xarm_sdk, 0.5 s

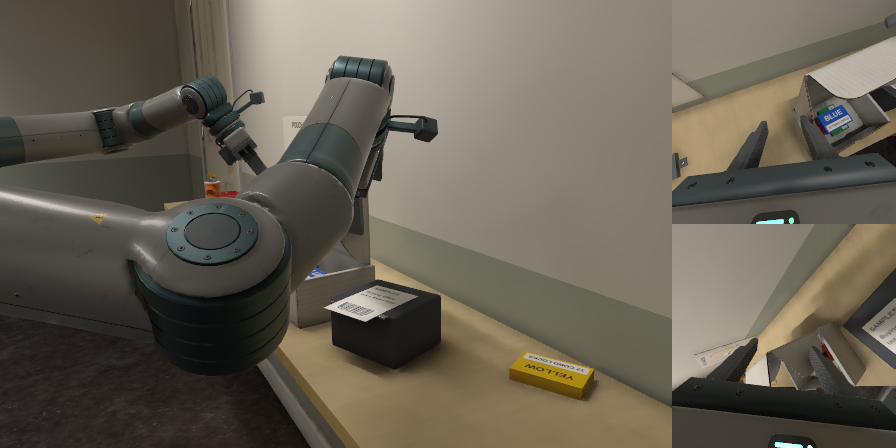R 755 -80 194, 37 66 -65, -56 -40 -72, 96. L 702 177 164, 52 -23 -82, -27 -96 10, 60. Base. Camera 370 -809 336, 40 89 -21, 91 -42 -4
right.set_servo_cartesian([754.8, -80.3, 194.0, -132.0, 13.0, -40.3])
right.set_gripper_position(635)
left.set_servo_cartesian([702.3, 177.2, 163.5, 173.4, -33.9, -12.2])
left.set_gripper_position(400)
base.move(0.0, 0.0, 0.0)

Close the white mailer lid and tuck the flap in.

right.set_servo_cartesian([730.8, -70.5, 179.7, -128.1, 9.4, -39.5])
right.set_gripper_position(522)
left.set_servo_cartesian([687.9, 159.9, 153.2, 173.2, -34.0, -12.2])
left.set_gripper_position(401)
